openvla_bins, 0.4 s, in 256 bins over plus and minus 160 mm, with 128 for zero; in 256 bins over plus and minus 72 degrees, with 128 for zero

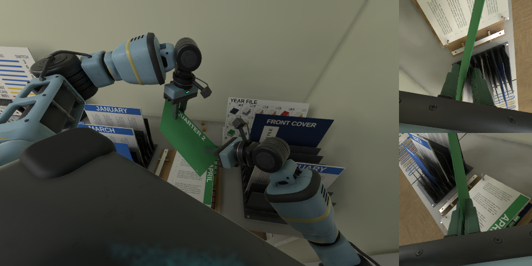R 33 60 501, -68 4 73, 66 -40 64, 2. L -79 -70 532, -23 69 68, -67 40 -63, 21. Base. Head 30 45. Camera 681, 0 -71 -71

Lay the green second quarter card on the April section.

127 142 137 128 128 128 0 135 106 107 128 128 128 50 128 128 128 128 128
